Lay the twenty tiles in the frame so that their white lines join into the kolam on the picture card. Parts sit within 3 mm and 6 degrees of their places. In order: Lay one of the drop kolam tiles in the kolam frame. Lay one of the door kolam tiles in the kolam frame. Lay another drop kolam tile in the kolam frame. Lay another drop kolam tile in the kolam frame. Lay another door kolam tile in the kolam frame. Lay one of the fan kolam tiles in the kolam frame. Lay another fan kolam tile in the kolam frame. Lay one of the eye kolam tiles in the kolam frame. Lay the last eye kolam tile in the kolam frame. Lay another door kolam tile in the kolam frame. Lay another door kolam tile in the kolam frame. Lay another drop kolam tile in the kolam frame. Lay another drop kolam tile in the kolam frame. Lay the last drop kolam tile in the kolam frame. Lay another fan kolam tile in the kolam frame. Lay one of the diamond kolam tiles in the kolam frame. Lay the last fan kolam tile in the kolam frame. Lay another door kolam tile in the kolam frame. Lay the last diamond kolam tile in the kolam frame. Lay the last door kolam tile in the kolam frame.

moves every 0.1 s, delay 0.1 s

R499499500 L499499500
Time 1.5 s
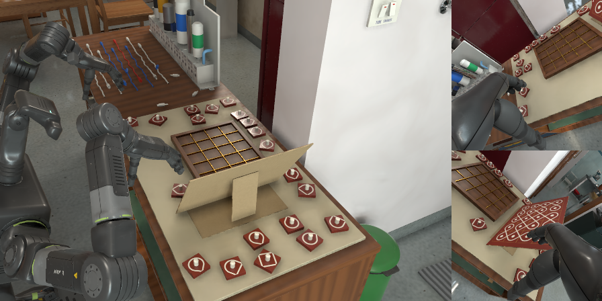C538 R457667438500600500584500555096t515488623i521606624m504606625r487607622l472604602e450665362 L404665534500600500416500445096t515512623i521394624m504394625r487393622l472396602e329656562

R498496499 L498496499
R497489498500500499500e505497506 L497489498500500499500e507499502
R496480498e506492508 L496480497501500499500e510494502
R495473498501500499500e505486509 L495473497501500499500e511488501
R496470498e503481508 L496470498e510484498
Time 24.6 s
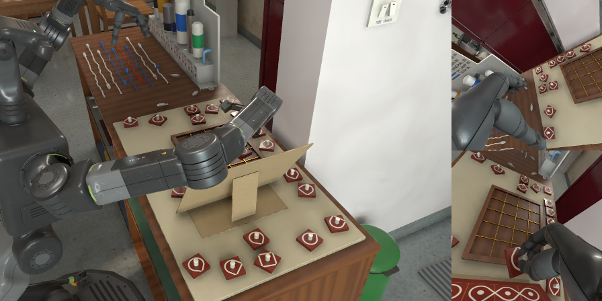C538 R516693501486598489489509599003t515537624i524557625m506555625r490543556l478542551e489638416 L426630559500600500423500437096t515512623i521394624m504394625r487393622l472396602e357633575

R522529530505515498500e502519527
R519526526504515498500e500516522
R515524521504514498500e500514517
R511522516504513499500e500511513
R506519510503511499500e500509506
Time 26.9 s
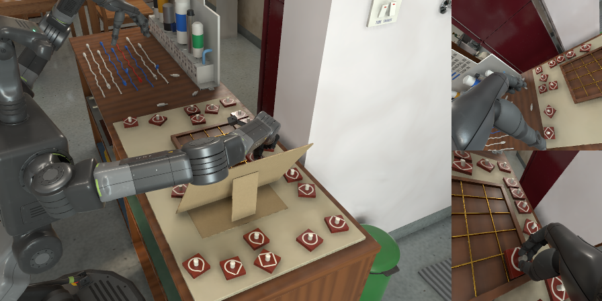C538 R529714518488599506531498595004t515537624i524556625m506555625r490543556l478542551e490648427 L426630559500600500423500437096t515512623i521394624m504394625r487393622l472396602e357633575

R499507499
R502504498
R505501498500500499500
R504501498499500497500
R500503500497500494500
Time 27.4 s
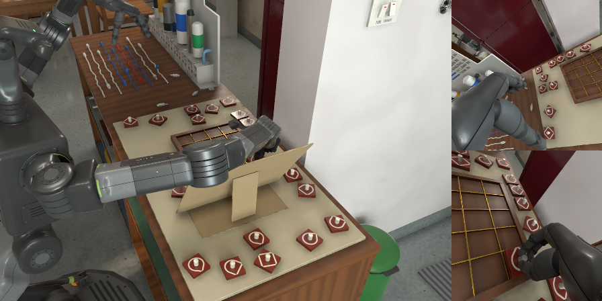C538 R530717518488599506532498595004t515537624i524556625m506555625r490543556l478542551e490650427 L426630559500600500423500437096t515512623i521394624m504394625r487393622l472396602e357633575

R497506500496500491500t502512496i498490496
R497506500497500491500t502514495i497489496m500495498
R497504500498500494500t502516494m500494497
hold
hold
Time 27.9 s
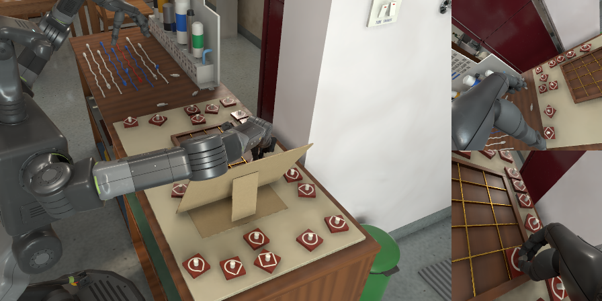C538 R529719518499600502531499595004t515537624i523556625m506555624r490543556l478542551e490646429 L426630559500600500423500437096t515512623i521394624m504394625r487393622l472396602e357633575

hold
Rt501508498i499494498m500497499
R499499499t500500501i500499500m500499500
Rt500499500i500501500m500501500
Rt500499500i499502500m500502500
Rt500498499i499502500m500503500
Ri500502500m500503500
Rt500493500i500508499m500509500r500498504l501498502
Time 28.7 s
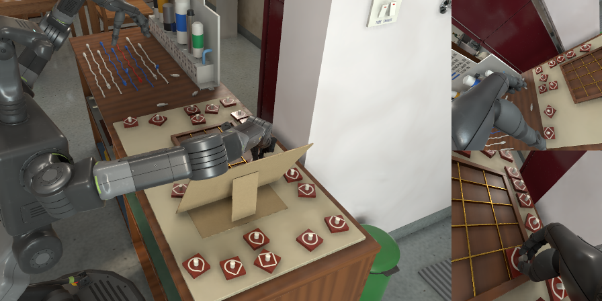C538 R529719518499600501531499595010t515534624i523559626m505558625r490543556l478542551e489646429 L426630559500600500423500437096t515512623i521394624m504394625r487393622l472396602e357633575

Rt500494500l500499503
Ri500505499m501505500r500498507l501498506
R499498500i500501500r500500504l500500504
R499496500r500500504l500500502
R499493500r500500502l500500502
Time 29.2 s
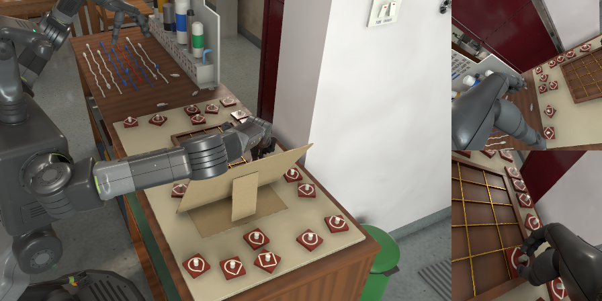C538 R529719518499600501531499595023t515528624i523566625m506566625r490541563l478540557e489646429 L426630559500600500423500437096t515512623i521394624m504394625r487393622l472396602e357633575

R499489499r500500502
R499486499r500500502
R499485499l501500501
R499489499r500499501
R499494499
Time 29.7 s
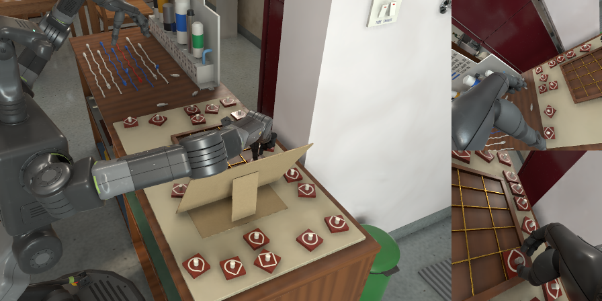C538 R529714518499600501531499595023t515528624i523566625m506566625r490541565l479540559e489643428 L426630559500600500423500437096t515512623i521394624m504394625r487393622l472396602e357633575

R499497500l500499501
hold
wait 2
R502496498500500498500
R505493497499500497500
R512486494497499494500e500499500
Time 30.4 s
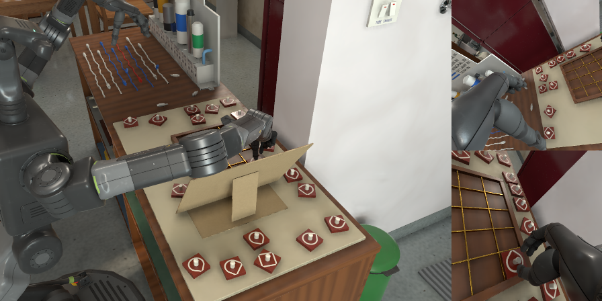C538 R530713518500600501531499595023t515528624i523566625m506566625r490540566l479539560e489643428 L426630559500600500423500437096t515512623i521394624m504394625r487393622l472396602e357633575

R518481491495499491500
R526474487494499489500
R532470484493500488500
R537465481494499488500
R539463478494499487500
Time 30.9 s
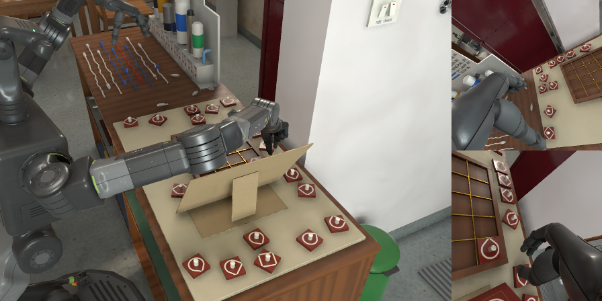C538 R542702513516598493530502595023t515528624i523566625m506565625r490540566l479539560e488639427 L426630559500600500423500437096t515512623i521394624m504394625r487393622l472396602e357633575

R539462475494499487500
R539461473493499487500e497488503
R537463471493499487500
R535463469494499487500
R532467464495498487500
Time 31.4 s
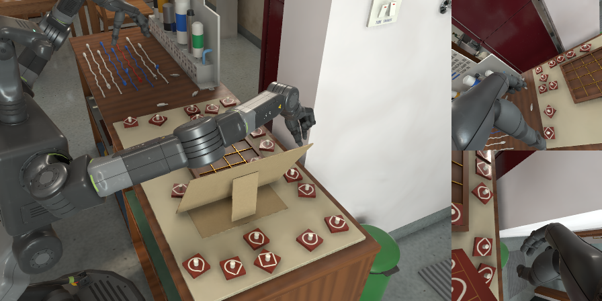C538 R562684500536592484529506596023t515528624i523566625m506565625r490540566l479539560e487635427 L426630559500600500423500437096t515512623i521394624m504394625r487393622l472396602e357633575

R530470458495498488500
R526477450498500494500
R522486447501502501500
R516501444503503508500
R512516444504504511500
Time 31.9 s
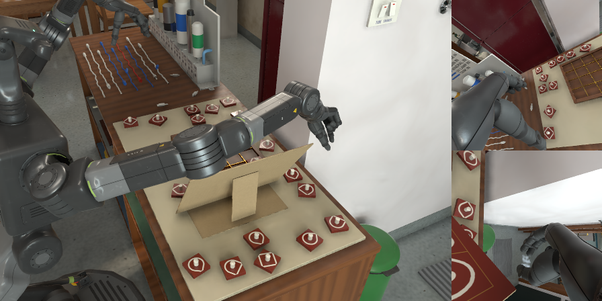C538 R575674479545587481529506595023t515528624i523566625m506565625r490540566l479539560e488634418 L426630559500600500423500437096t515512623i521394624m504394625r487393622l472396602e357633575

R507530448504506512500
R506538455504507511500
R505545462503509510500
R505549468503511507500
R506551475503513503500e502520487
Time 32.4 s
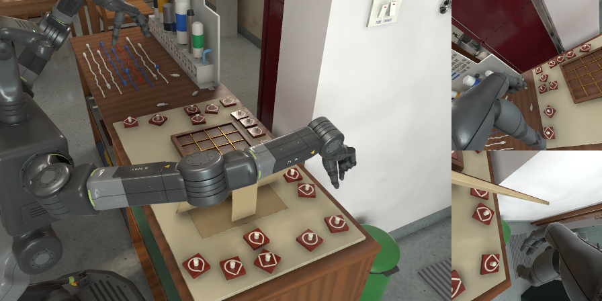C538 R579691456526595483539506592023t515528624i523566625m506565625r490540566l479539560e490643408 L426630559500600500423500437096t515512623i521394624m504394625r487393622l472396602e357633575

R507549482502513499500e501517490
R507541493501512496500
R506532503501510494500
R503520509501507494500
R501512509500504496500
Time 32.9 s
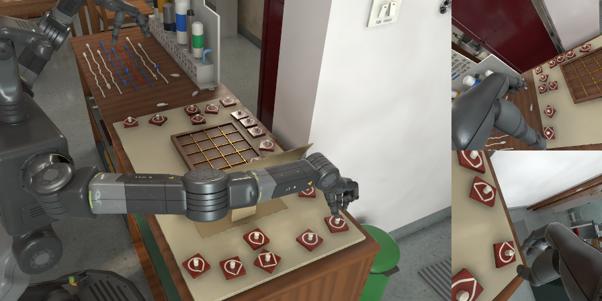C538 R583712451526595481556502583023t515528624i523566625m506565625r490540566l479539560e491651404 L426630559500600500423500437096t515512623i521394624m504394625r487393622l472396602e356633575

R500503506500502498500
R499500502500501499500
hold
hold
hold
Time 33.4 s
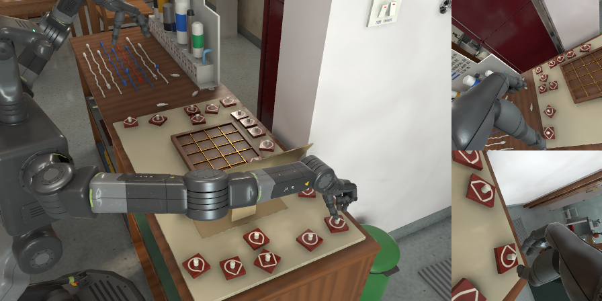C538 R584714453528594480558500581023t515528624i523566625m506565625r490540566l479539560e491652405 L426630559500600500423500437096t515512623i521394624m504394625r487393622l472396602e357633575

hold
hold
R498498501
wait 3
R500503501
R500508502t500502500i501498500m500499500
R501513502t501504500i500499500
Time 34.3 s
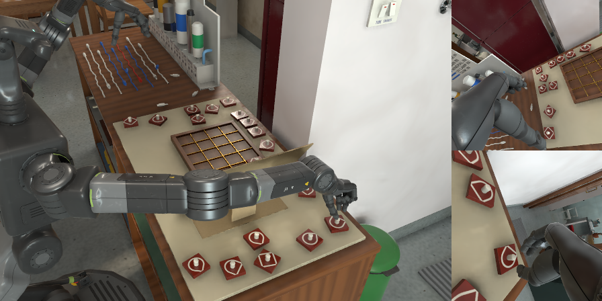C538 R584715453528594480558500581023t515528624i523566625m506565625r490540566l479539560e491652405 L426630559500600500423500437096t515512623i521394624m504394625r487393622l472396602e357633575

R500513502t500501500i500499500
R500512501
R499508501t500504499i500497500m500498500r500500499l500500499
R499504500t500501500i500499500m500499500r500500501l501500500
R498502500t500503500i500496500m500496500r500500501
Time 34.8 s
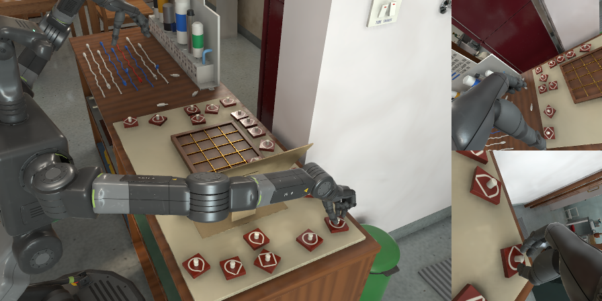C538 R584721454527594480558500581017t515531624i523563625m506564625r490540566l478539559e492657408 L426630559500600500423500437096t515512623i521394624m504394625r487393622l472396602e357633575

R498501500t500502501i500496501m500496501l500500501
R498502500t500503500i500496500
Rt500504500i500495500m500495500
Rt500504500i500494500m500494500r500500499
Rt500499500i500498500m500494500
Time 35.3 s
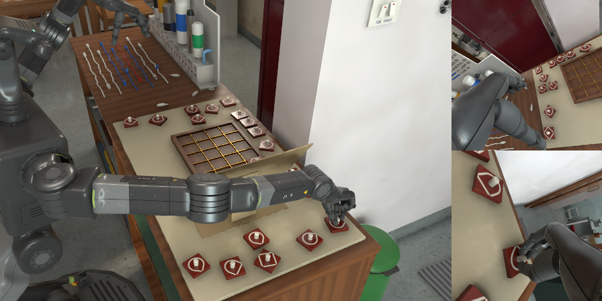C538 R584722454528594480558500581009t515534624i524558626m506558625r490540567l478539560e492658408 L426630559500600500423500437096t515512623i521394624m504394625r487393622l472396602e357633575

Rt500503499i500497499m500499499
Rt501510497i499495498m499497498r500500498l501500498
Rt502515495i499494497m499496497r500500497
Rr500500497l501501497
R498496500500499500500i498493498m500495498r500500497l501500497
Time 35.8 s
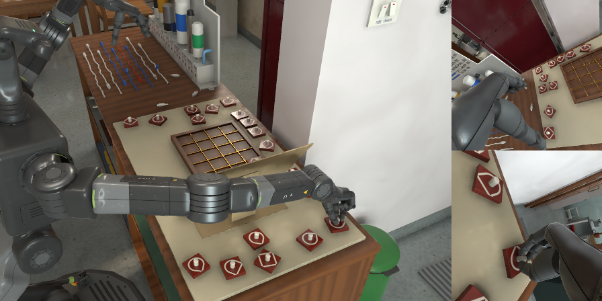C538 R584722454528594480558500581005t515536624i524557625m506555625r490540564l479539558e492658408 L426630559500600500423500437096t515512623i521394624m504394625r487393622l472396602e357633575

R498492500500498500500r500500497l501500497
R499484500501496501500i498491497r500500497l500500498
R499477499502494501500t501512496r500500497l500500498
R499469499503492502500i498490496l500500498
R497463499504491502500t501513496m500495497r500501497l500501498
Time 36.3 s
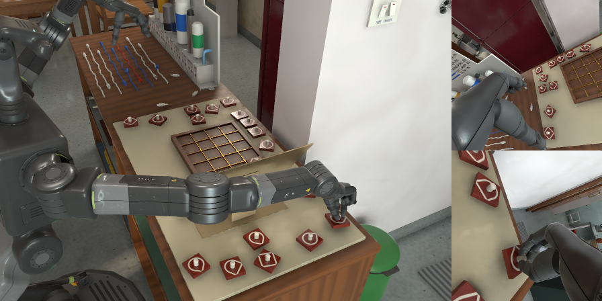C538 R584717454528595483553500585004t515537624i524557626m506555625r490540559l479539554e492657407 L426630559500600500423500437096t515512623i521394624m504394625r487393622l472396602e357633575

R494454499504489503500l500501498e499486499
R490449498504489503500e498481496
R484443498504489504500t502515495r499501499l500501499e497477493
R480441498505489504500t502516494i497490496m500494497l500501499e497477491
R477440499505490505500r500501499
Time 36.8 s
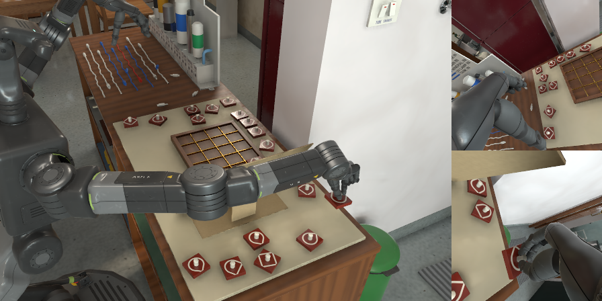C538 R580694454525597494538496592004t515537624i524557626m506555625r490541557l478541552e491650404 L426630559500600500423500437096t515512623i521394624m504394625r487393622l472396602e357633575

R476440499505490506500t502515495r500502499l500501499
R474442501505493507500i498489496
R472443503505497508500
R469444506504503507500
R466447509503508505500e489474480
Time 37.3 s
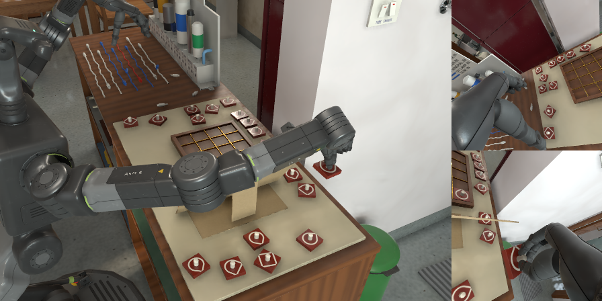C538 R569667454515599505528491596004t515537624i524557626m507555625r490543556l478542551e488639400 L426630559500600500423500437096t515512623i521394624m504394625r487393622l472396602e357633575

R461452515502511503500e487476475
R457461522501512502500e486477478
R455474531500512501500e488482484
R454487538499512501500e490484491
R454502541499512500500e493488495
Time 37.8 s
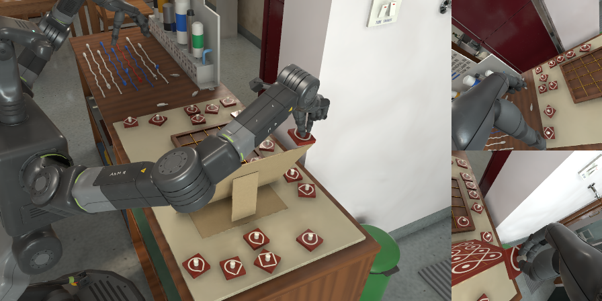C538 R550649464512599504545491589004t515537624i524557626m507555625r490543556l478542551e482628390 L426630559500600500423500437096t515512623i521394624m504394625r487393622l472396602e357633575

R455513541499512500500e494489499
R457522539500512500500e496490503
R458528536499512499500e498489510
R459534533498512498500e502494515
R460536530497511497500e504497518
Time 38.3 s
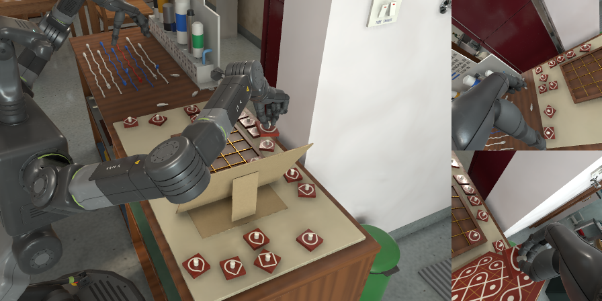C538 R529658482514599500562492578004t515537624i524557626m507555625r490543556l478542551e480623390 L426630559500600500423500437096t515512623i521394624m504394625r487393622l472396602e357633575

R459539528496506496500
R459541525496501494500
R459543521496496494500
R460545518497492494500
R460546515498490495500e506505519
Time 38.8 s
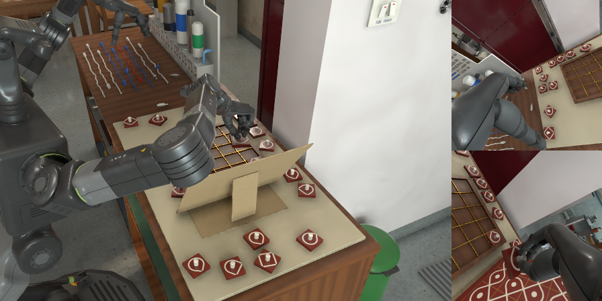C538 R511678494522597493564491576004t515537624i524557626m507555625r490543556l478542551e482622399 L426630559500600500423500437096t515512623i521394624m504394625r487393622l472396602e357633575

R461546513498489495500
R463544510498489496500
R465543508499489496500e512524516
R472538505500490496500e512528512
R478535503500490497500i497488496m499495498
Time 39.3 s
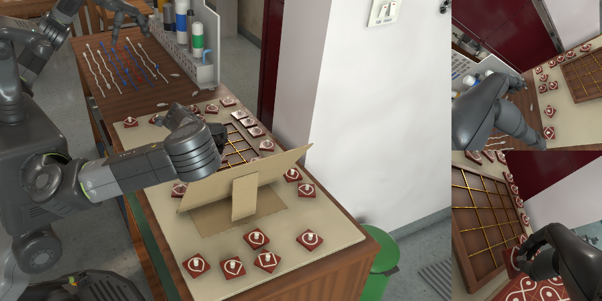C538 R493700500531595495549489587004t515537624i524557626m507555625r490543556l478542551e485627408 L426630559500600500423500437096t515512623i521394624m504394625r487393622l472396602e357633575

R487529501500491497500
R492524500500492498500
R497517499500494498500
R499510499
R499504499
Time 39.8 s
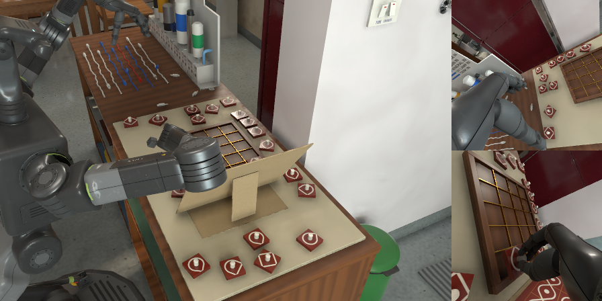C538 R489712501536593499536487592004t514537624i524557626m506555625r490543556l478542551e489637411 L426630559500600500423500437096t515512623i521394624m504394625r487393622l472396602e357633575

hold
hold
R500499499
R500499499500500499500
hold
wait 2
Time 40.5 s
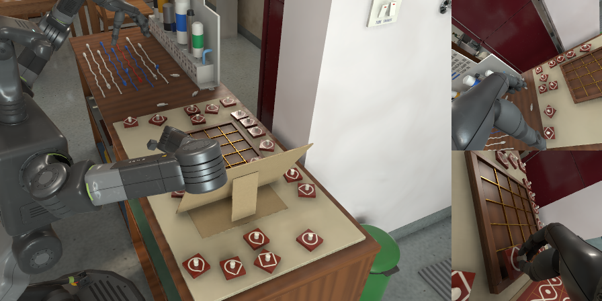C538 R489713500536593499536487592004t514537624i524557626m506555625r490543556l478542551e489638411 L426630559500600500423500437096t515512623i521394624m504394625r487393622l472396602e357633575

hold
hold
Rt504515495i497488495
hold
R500499499
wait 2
R499493500500496500500
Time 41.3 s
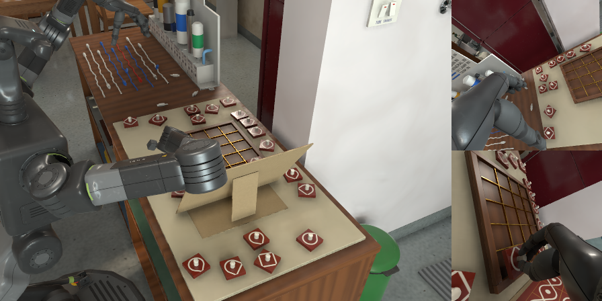C538 R489713500536593499536487592004t515537624i524557626m506555625r490543556l478542551e489638410 L426630559500600500423500437096t515512623i521394624m504394625r487393622l472396602e357633575

R500485500500492501500
R504470500500486503500e495492474
R508458499500483505500
R512450501499483507500e490482473
R515446504497485509500e492484483
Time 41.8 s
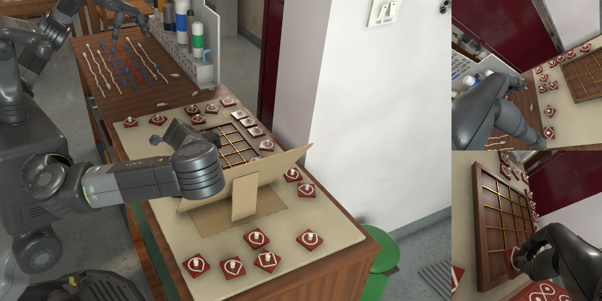C538 R490704501533594504522489597004t515537624i524557626m506555625r490543556l478542551e487635402 L426630559500600500423500437096t515512623i521394624m504394625r487393622l472396602e357633575

R516444507496494511500e497493498
R516444508494504511500e497487511
R510456510494514509500e496481521
R501478512495518505500
R491511507497521501500
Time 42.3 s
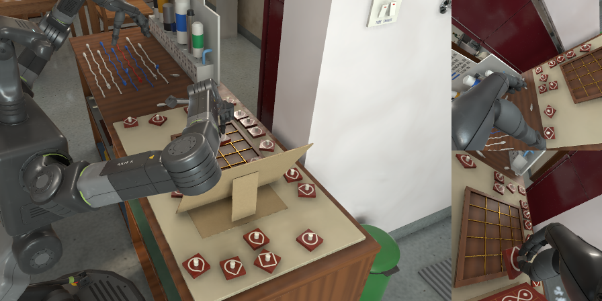C538 R497679504517598499519498598004t515537624i524557626m506555625r490543556l478542551e485627402 L426630559500600500423500437096t515512623i521394624m504394625r487393622l472396602e357633575

R487536498499521498500
R484553490501519495500
R484558486504517491500t502515494i497487494m500496498e506512511
R485556487507509489500e509521507
R487552489511500488500e511531500
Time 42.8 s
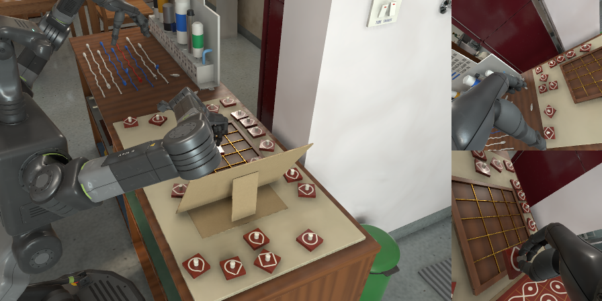C538 R492695502520598492549497587004t515537624i523557626m506555625r490543556l478542551e485627410 L426630559500600500423500437096t515512623i521394624m504394625r487393622l472396602e357633575

R491540493510493490500
R494529495508492493500
R498513498505494496500e505522489
hold
hold
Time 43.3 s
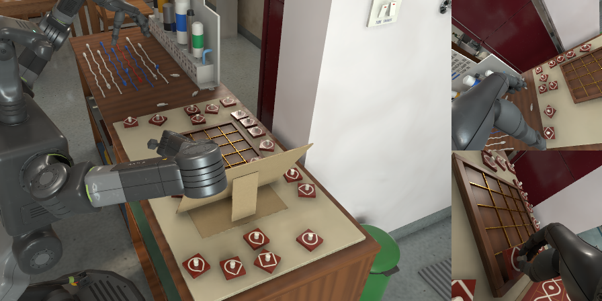C538 R489713500533594507543479588004t514536624i523557625m506555625r490543556l478542551e489640407 L426630559500600500423500437096t515512623i521394624m504394625r487393622l472396602e357633575

hold
hold
hold
R499503500500500499500
R499508501500501498500
R499510501
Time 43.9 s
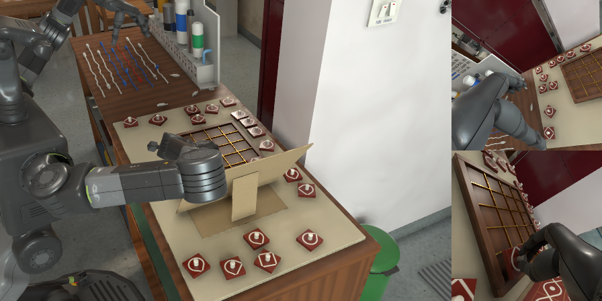C538 R489714500533594508542478588004t514536624i523557625m506555625r490543556l478542551e490641407 L426630559500600500423500437096t515512623i521394624m504394625r487393622l472396602e357633575

R500508500
R499504496
R497502493499500500500
R497502495497500501500
R499503499494500502500e500498507
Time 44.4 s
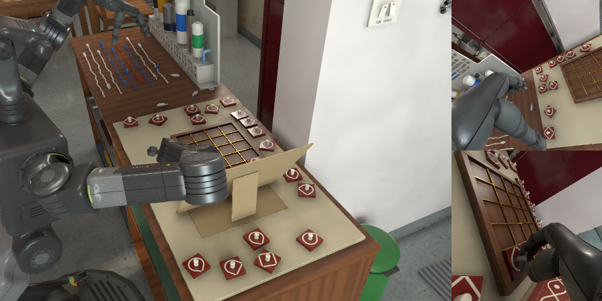C538 R489717499535594507542478588004t514536624i523557625m506555625r490543556l478542551e490644408 L426630559500600500423500437096t515512623i521394624m504394625r487393622l472396602e357633575

R501506502491500503500
R501506503491500503500e501499511
R500504501494500502500e501502507
hold
hold
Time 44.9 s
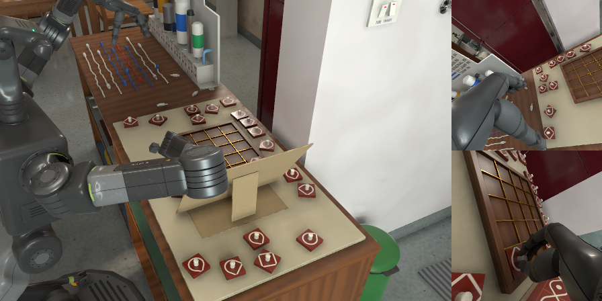C538 R489719500532595497543489590004t514537623i523557625m506555625r490543556l478542551e490643412 L426630559500600500423500437096t515512623i521394624m504394625r487393622l472396602e357633575

R500501499
hold
Rt502507498i499493498m500498499
R500500500t500501500i500500501m500499500
Rt500499500i500501500m500501500
Rt500499500i500502500m500502500
Rt500498500i500502499m500503500
Rt500498500i500503500m500503500
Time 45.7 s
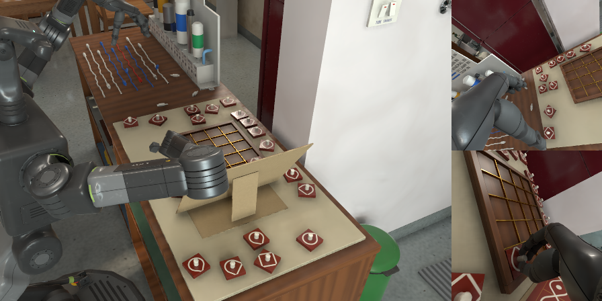C538 R489719500531595496543489590008t514534624i523559626m506557625r490543556l478542551e490643412 L426630559500600500423500437096t515512623i521394624m504394625r487393622l472396602e357633575

Rt501493500i500506500m500508500r500498504l500499503
Rt501494500r500499504
R499498500t501496501r500498507l501498506
R500497500m501502501l500499503
R500493500r500500503l500500503
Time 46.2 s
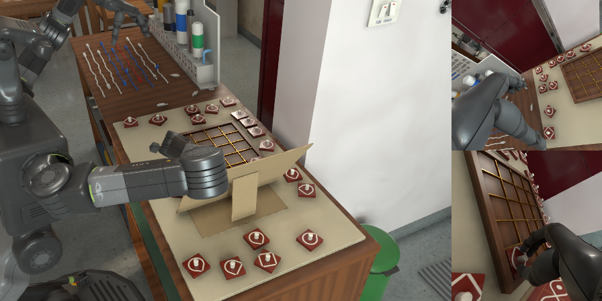C538 R489719500531595496543489590022t514528624i523565626m506565625r490541560l478541554e490643412 L426630559500600500423500437096t515512623i521394624m504394625r487393622l472396602e357633575

R500490500r500500502l500500502
R499486499r500500502
R499484499
R499486500r500500502l501500501
hold
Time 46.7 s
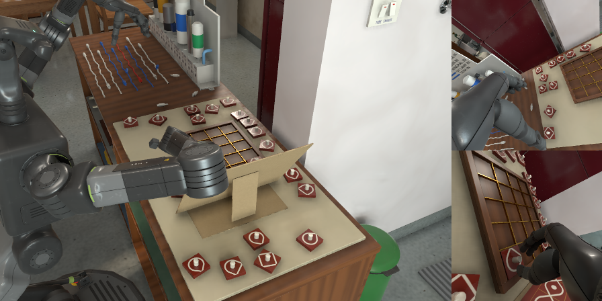C538 R489715500531595496543489590023t514528625i523565626m507566626r490541565l478540558e490641411 L426630559500600500423500437096t515512623i521394624m504394625r487393622l472396602e357633575

hold
Rl500499501
hold
R500498498
R501495497499501500500
R505491495499504501500
